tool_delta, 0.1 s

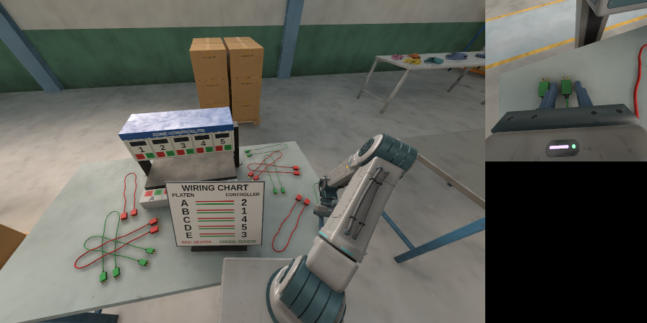R 381 750 296, -11 65 -76, -99 0 14, 35. Base. Camera 765, 0 70 71, 100 0 0

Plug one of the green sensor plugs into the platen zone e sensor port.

R500500500500500500465 B500500500
